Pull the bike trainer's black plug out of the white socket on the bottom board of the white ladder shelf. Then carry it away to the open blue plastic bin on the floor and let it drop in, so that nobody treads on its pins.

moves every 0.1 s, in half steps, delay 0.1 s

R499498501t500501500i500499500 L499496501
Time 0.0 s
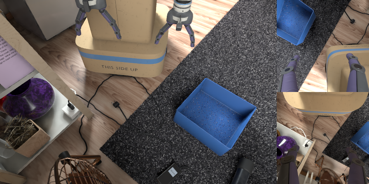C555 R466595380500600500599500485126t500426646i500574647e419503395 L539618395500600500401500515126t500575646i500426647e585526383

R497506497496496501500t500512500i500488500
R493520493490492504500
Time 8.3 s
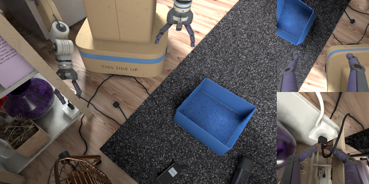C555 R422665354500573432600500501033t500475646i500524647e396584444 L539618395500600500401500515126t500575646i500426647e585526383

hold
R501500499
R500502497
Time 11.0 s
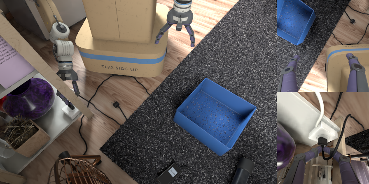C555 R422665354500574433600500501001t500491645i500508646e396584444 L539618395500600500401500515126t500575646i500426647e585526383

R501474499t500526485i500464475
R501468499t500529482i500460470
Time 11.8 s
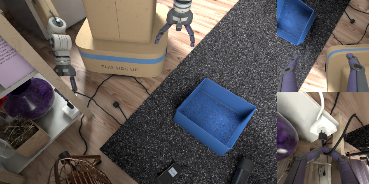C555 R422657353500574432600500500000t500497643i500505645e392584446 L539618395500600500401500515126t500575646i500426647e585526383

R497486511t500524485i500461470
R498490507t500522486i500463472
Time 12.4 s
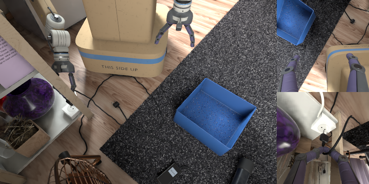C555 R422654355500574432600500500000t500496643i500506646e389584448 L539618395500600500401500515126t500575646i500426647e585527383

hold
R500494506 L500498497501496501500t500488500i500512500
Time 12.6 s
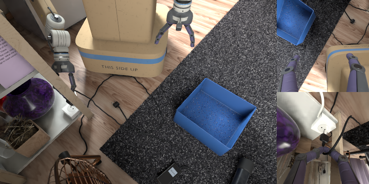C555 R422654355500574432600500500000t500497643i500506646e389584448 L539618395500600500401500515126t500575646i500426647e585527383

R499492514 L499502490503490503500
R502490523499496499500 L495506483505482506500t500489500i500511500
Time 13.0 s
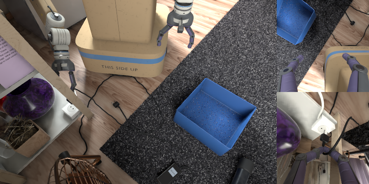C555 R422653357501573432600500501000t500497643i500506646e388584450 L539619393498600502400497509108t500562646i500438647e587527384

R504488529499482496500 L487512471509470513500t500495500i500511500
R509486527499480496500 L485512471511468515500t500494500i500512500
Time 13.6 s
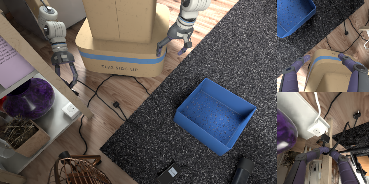C555 R425650366517572433598496520000t500497643i500506646e379581456 L534624384481598511404485475075t500550646i500458647e592530388

R522486521500480494500 L475512482511466515500t500492500i500511500
R525486518500480494500 L474512483511468515500t500492500i500505500
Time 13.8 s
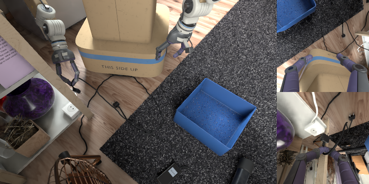C555 R428648368522572434596495527000t500497643i500506646e376580457 L531625382475596513409481463063t500545646i500465647e593531389

R528484516499480496500 L471512483511468515500t500489500i500504500
R532486514499480496500 L470512484512466513500t500488500
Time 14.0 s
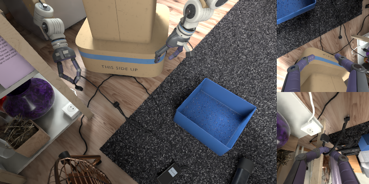C555 R430647370528572436594493534000t500497643i500506646e375579457 L528627380469594514415479451053t500540646i500471647e593533390

R535486512499480496500 L471510486511468512500t500496499i500508498
R536486510499480496500 L470510487511468515500t500486496i500525492
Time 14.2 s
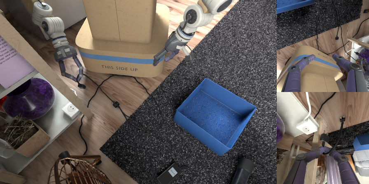C555 R434646371534571438591492540000t500497643i500506646e374579456 L525628378462592514423477440044t500532646i500472647e593535390

R539486508499480496500 L469512490511466515500t500493499i500509498
R544486506500480494500 L468512491511466515500t500499501i500493502
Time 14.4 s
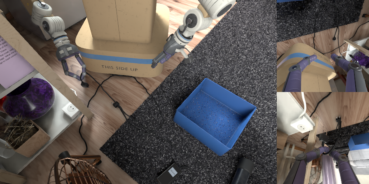C555 R438645373539570440588491547000t500497643i500506646e374578455 L521630377457589513431477431032t500529645i500480645e592538391

R547486504500480494500 L468510491511468515500
R551486503500480494500 L466510493511468515500e495522507
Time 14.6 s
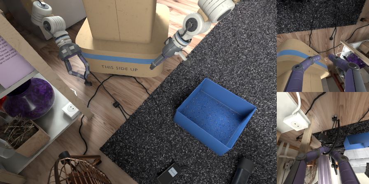C555 R442644373544569443584490553000t500497643i500506646e374578454 L518631376451586511442476422024t500524645i500483644e593540392

R551486500499480496500 L469510496512468513500
R552488498499482496500 L471510494512466513500
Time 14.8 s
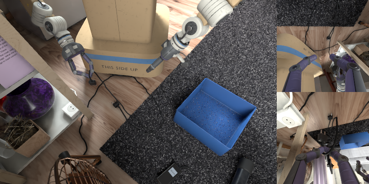C555 R448643373549568446580488559000t500497643i500506646e375579451 L514633375445583508452477415036t500527646i500475646e592543393

R554488494499482496500 L471512494512466513500
R554488494499482496500 L469510496509468513500
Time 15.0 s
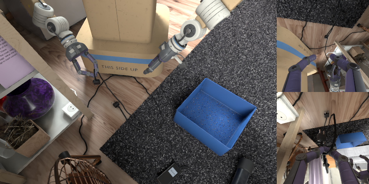C555 R453642373554567449576487564000t500497643i500506646e377579448 L511634374441580505464480409037t500527646i500474647e592545394

R554488494499482496500 L472510499509468513500
R556488493499484496500t500524484i500461469 L473510497511466515500
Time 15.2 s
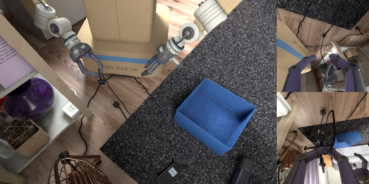C555 R459641373558566453572487569000t500497643i500506646e380579445 L508635373437577501476482405037t500527646i500474647e592548395

R554490491500486497500t500519489i500467477 L475512499512466513500
R554490489500486497500t500514493i500474484 L475510499512466513500
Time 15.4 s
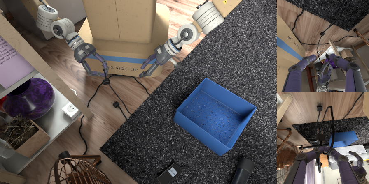C555 R465640372562565456567486573000t500497643i500506646e383579442 L505637373433574497488485402037t500527646i500474647e592551398

R554492489500486497500t500512494i500477487 L477510499511468515500
R552492488500486497500 L480510499509468513500
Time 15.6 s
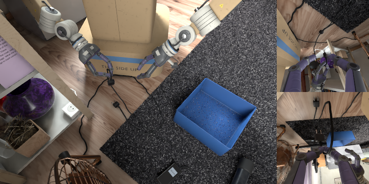C555 R471639371564565459563485576000t500496643i500506646e387579438 L502638372430571492501489401037t500527646i500474647e591554400

R547492490500488497500 L483508499511470512500
R540492491499490499500 L486506499509474510500
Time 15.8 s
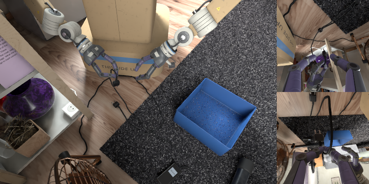C555 R476639370567564462559485579000t500496644i500506646e391579434 L500639372428568486513493401037t500527646i500474647e591557402

R532492493499492499500 L492504500505480509500
R520494495 L494502500503488506500
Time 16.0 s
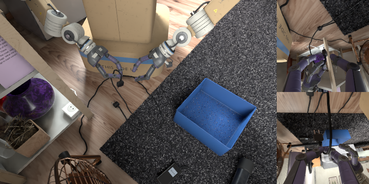C555 R481638369569564465556484581000t500496644i500506646e395578432 L498640372427566482522498403037t500527646i500474647e590560404

hold
hold
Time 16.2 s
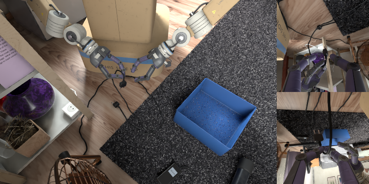C555 R483638368570563466555484582000t500496644i500506646e397578430 L498641371426564479527500404037t500527646i500474647e590561406

R500496500
hold
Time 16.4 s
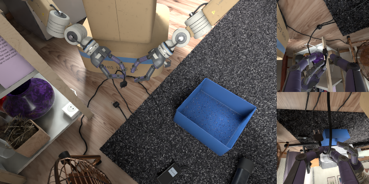C555 R484638368570563466555484582000t500496644i500506646e397578430 L498641371426564479528500404037t500527646i500474647e590561406

hold
L499496501
L499494501
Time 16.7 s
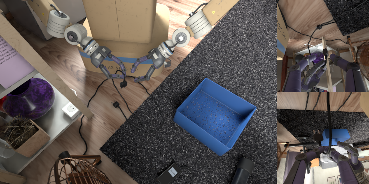C555 R484638368569563466555484582000t500496644i500506646e397578430 L498641371426564479528500404037t500527646i500474647e590561406

L499494501
hold
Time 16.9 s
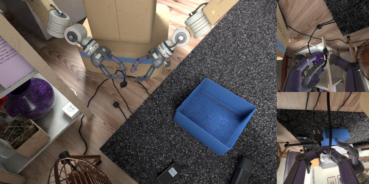C555 R484638368569563466555484582000t500496644i500506646e397578430 L497640372426564479528500404037t500527646i500474647e590561406

hold
L489504497501498504500
L478512490501494510500
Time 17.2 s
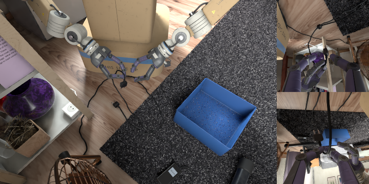C555 R484638368569563466555484582000t500496644i500506646e397578430 L497640372426564479528500404037t500527646i500474647e590561406

L471518486499492514500
L470520484499492517500
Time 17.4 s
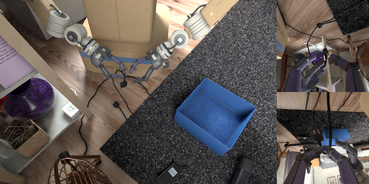C555 R484638368569563466555484582000t500496644i500506646e397578430 L495642371424562478529502404037t500527646i500474647e588563406

L467520484499492520500
L465520485500490521500
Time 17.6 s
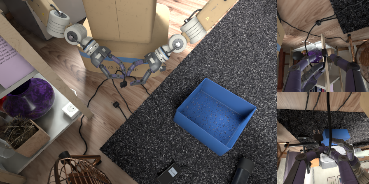C555 R484638368569563466555484582000t500496644i500506646e397578430 L492644369422557476532503405037t500527646i500474647e585567407

L471516489500490518500
L479510492499492514500
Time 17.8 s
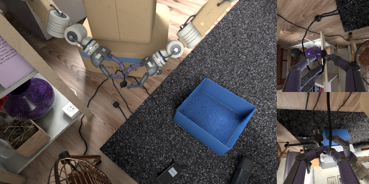C555 R484638368569563466555484582000t500496644i500506646e397578430 L488646367418551474534506406037t500527646i500474647e580571408

hold
hold
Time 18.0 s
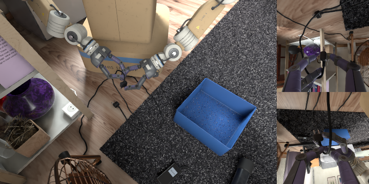C555 R484638368569563466555484582000t500496644i500506646e397578430 L486648366416546471536508407037t500527646i500474647e577573409

hold
L500498500500500500500
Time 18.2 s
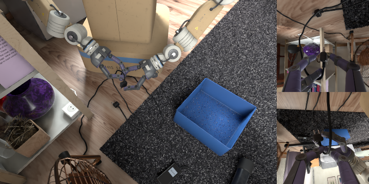C555 R484638368569563466555484582000t500496644i500506646e397578430 L486648366416546471537508407037t500527646i500474647e576574410

hold
hold
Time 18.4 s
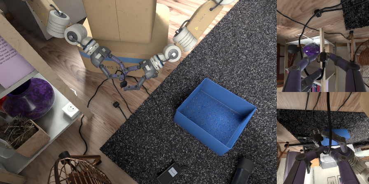C555 R484638368569563466555484582000t500496644i500506646e397578430 L486648366416546471537508407037t500527646i500474647e576574410

Lt500495500i500505500
hold
Lt500495500i500505500
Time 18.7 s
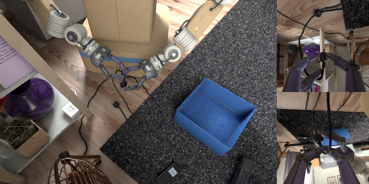C555 R484638368569563466555484582000t500496644i500506646e397578430 L486648366416546471537508407035t500526646i500474647e576574410

Lt500495500i500505500
Lt500495500i500505500
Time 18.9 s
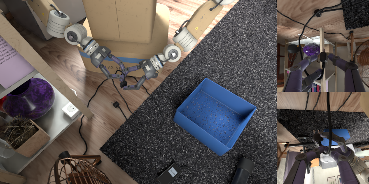C555 R484638368569563466555484582000t500496644i500506646e397578430 L486648366416546471537508407028t500522646i500478647e576574410

Lt500495500i500505500
Lt500495500i500505500
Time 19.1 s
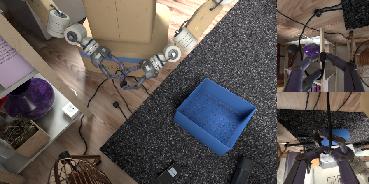C555 R484638368569563466555484582000t500496644i500506646e397578430 L486648366416546471537508407022t500519646i500481647e576574410

Lt500495500i500505500
Lt500498500i500505500
